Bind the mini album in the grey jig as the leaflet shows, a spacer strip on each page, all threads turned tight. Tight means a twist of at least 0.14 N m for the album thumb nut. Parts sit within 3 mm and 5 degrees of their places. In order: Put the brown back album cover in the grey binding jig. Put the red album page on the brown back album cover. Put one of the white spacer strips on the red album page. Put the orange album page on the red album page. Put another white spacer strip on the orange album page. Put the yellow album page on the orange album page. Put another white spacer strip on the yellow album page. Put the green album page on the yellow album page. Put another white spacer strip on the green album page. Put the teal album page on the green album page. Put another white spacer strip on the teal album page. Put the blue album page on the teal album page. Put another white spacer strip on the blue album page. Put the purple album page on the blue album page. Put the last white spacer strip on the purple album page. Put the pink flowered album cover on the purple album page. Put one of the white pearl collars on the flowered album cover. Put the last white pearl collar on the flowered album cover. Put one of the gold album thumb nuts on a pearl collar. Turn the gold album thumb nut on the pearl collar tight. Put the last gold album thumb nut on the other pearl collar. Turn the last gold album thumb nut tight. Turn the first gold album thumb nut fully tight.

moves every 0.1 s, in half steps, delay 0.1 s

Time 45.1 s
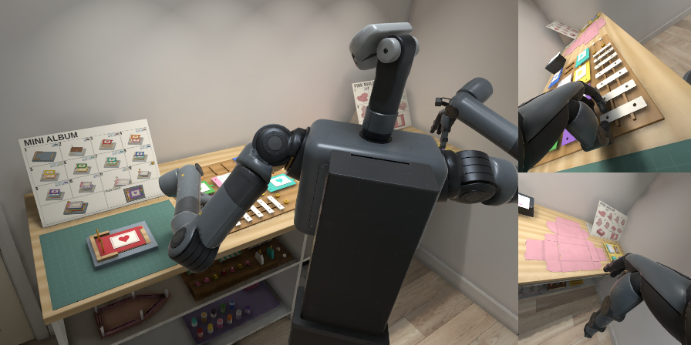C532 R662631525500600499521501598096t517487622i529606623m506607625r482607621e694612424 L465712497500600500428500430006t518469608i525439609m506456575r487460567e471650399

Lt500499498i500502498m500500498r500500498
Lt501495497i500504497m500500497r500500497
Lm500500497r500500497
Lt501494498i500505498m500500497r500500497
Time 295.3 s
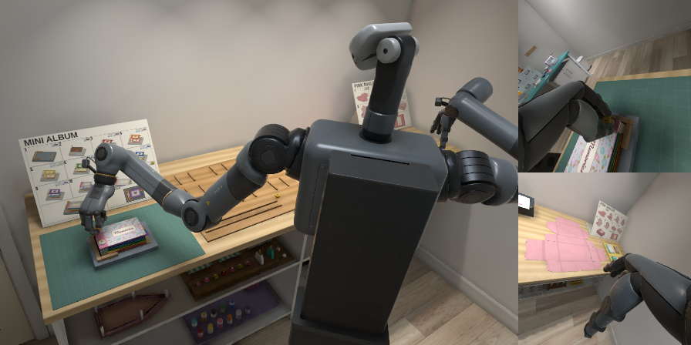C532 R661631525500600499521501598096t517487622i529606623m506607625r482607621e694612424 L386693463500600500522500597014t517469624i525440625m506437625r487459567e470662445

L500500500499598502500t501492498i499507498m500507498r500500497e535524399
L503500499502608501500t501493498m500506498
L502500501502610501500t500492497r500500497
L499500502500612500500t500490497r500500497e528486388
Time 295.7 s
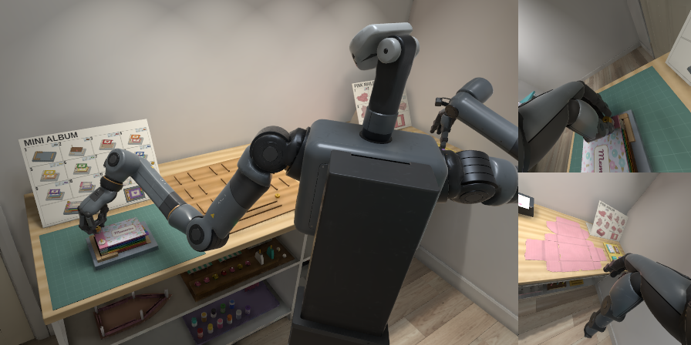C532 R662631525500600499521501598096t517487622i529606623m506607625r482607621e694612424 L387694464500600500576500566012t517468624i525440625m506438625r487459564e476666427

L500500500500610500500r500500497
L500502500500610500500r500500497e507458398
L500502500502610501500r500500497
L500502500503612499500
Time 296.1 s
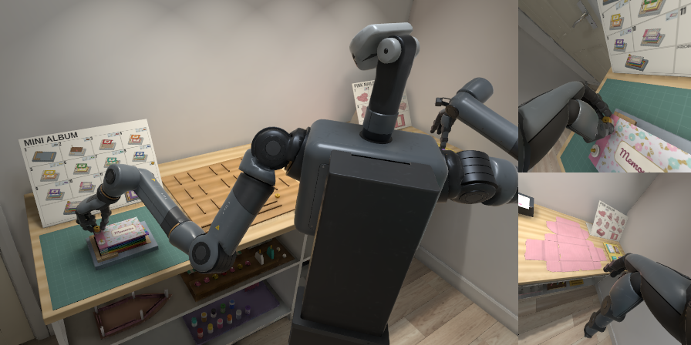C532 R662631525500600499521501598096t517487622i529606623m506607625r482607621e694612424 L387695464500600499599500488012t517468623i525441625m506439625r487459561e481661404

L498502499501610498500r500499498
L498504499501608498500
L497504498501608498500e439436495
L497504498501608498500r500499499
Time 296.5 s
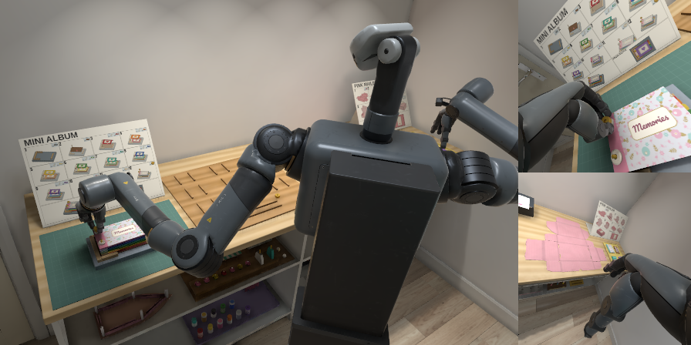C532 R662631525500600499521501598096t517487622i529606623m506607625r482607621e694612424 L388695462500600499558499419012t517468623i525441625m506439625r487459558e473645391

L497502498501610498500
L496502500502610497500
L496502500502610497500
L497502501501612498500
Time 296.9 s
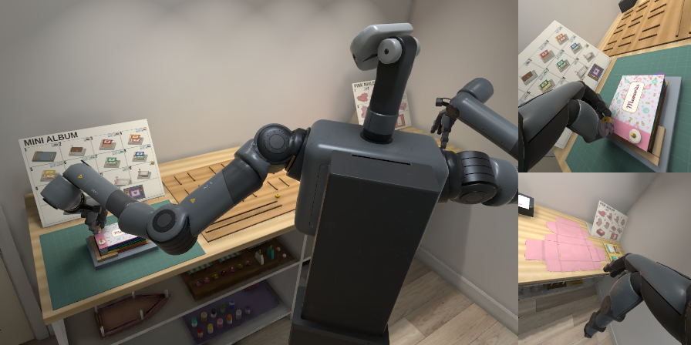C532 R662631525500600499521501598096t517487622i529606623m506607625r482607621e694612424 L387695461499600500471500404012t517468623i525441625m506439625r486458557e454634405

L497504501500612500500
L497504501498610499500
L496502500498594499500
L497500501498550499500
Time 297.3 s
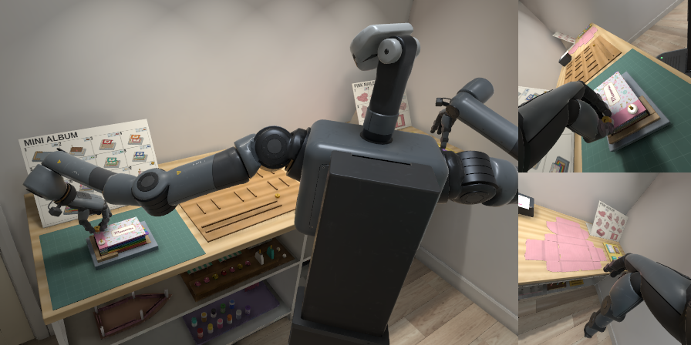C532 R662631525500600500521500598096t517487622i529606623m506607625r482607621e694612424 L387695460499600501414500449012t517468623i525441625m506439624r486458557e445628425

hold
hold
hold
Lt499490497i500506498
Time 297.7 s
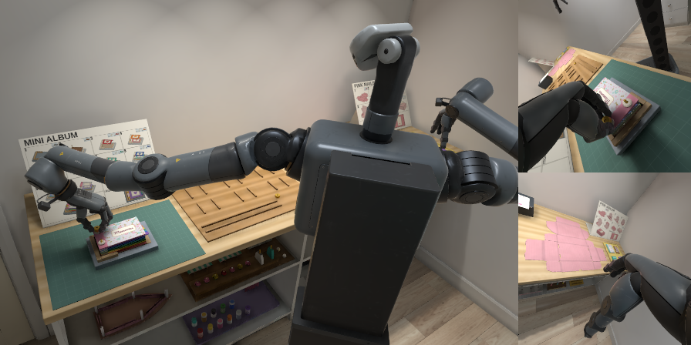C532 R662631525500600499521501598096t517487622i529606623m506607625r482607621e694612424 L387695460499600501405500469012t517468623i525441625m506439625r486458557e444626433

Lt499494498i500503499m500502499
Lt500499500i500501500m500501500
Lt500501500i500499500m500499500
Lt500502500i500498500m500498500
Lt500502500i500498500m500498500
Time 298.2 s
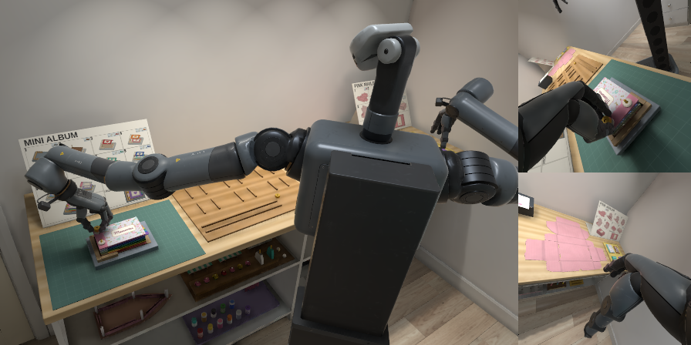C532 R662631525500600499521501598096t517487622i529606623m506607625r482607621e694612424 L387695460499600500405499469014t517469624i525440625m506438625r486458557e444626433

Lt500503500i500497500m500497500
L500498500t500504500i501492500m500496500r500501503
Lt500503500i501494500r500502506
Lr500502506
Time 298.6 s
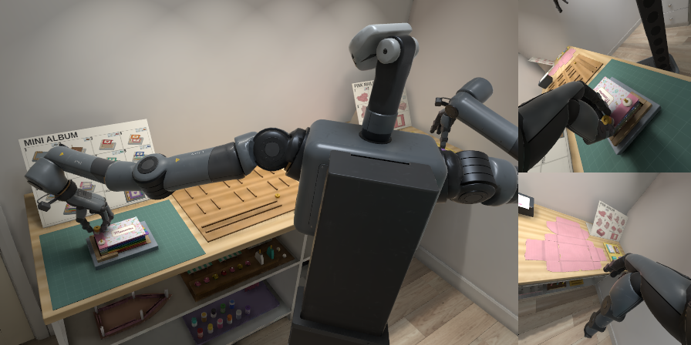C532 R661631526500600499521501598096t517487622i529606623m506607625r482607621e694612424 L387695460500600500405500469021t517472624i525436625m506435625r487458558e444626433

Lr500501506
L499502502500480500500i500501500r500500504
L501502503498436499500
L502502501498402499500
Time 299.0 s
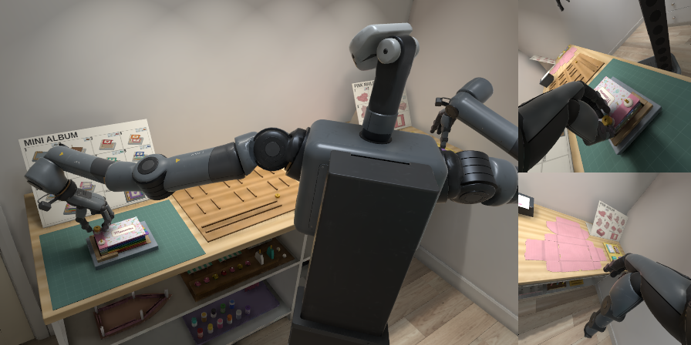C532 R662631526500600499521501598096t517487622i529606623m506607625r482607621e694612424 L387695461500600500407500463025t517474624i525432625m506433625r487460565e444627432

L501496498502392501500r500500501e546534369
L501494498502388501500
L502496501503388499500
L501500503502388501500
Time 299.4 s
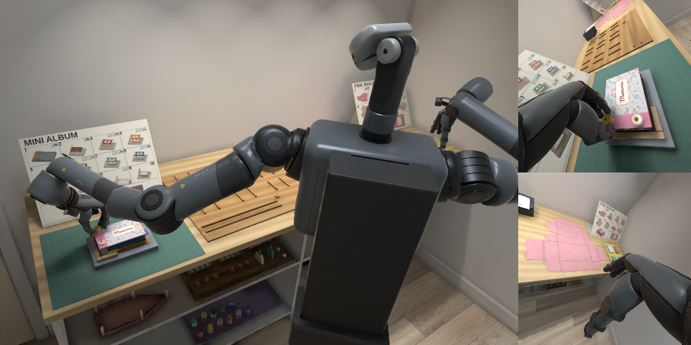C532 R661631525500600499521501598096t517487622i529606623m506607625r482607621e694612424 L387696461500600499459499409025t517474624i525433625m506433625r487460567e453634406

L501500503500388500500e577540433
L501500503502388501500e578554459
L500500504503392502500e572560483
L500498504501392503500
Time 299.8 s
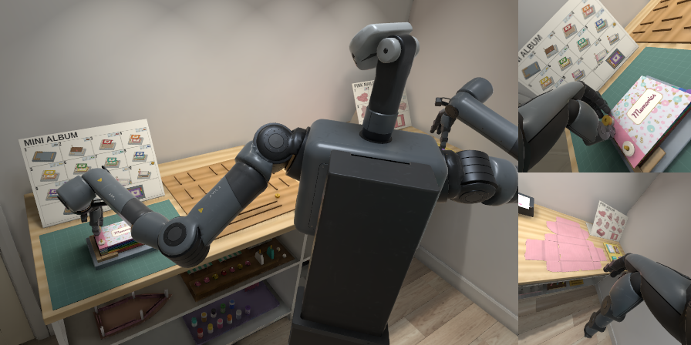C532 R661631525500600499521501598096t517487622i529606623m506607625r482607621e694612424 L387696462501600499540498408025t517474624i525433625m506433625r487460567e469642392

L500498504501390503500e550572536
L500500504501388503500
L498500503500388500500
L498500503500388500500
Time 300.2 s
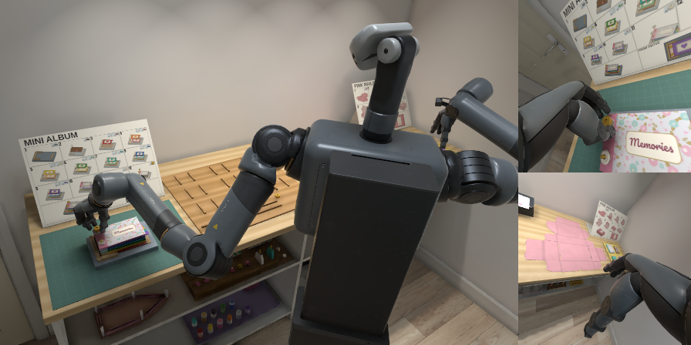C532 R662631525500600499521501598096t517487622i529606623m506607625r482607621e694612424 L387695463501600500594500466025t517474624i525433625m506433625r487460567e480657399

L499500502499388502500
L499500502497388501500
L499500502498388499500
L501498503498388499500t500496500i499506500m500505500
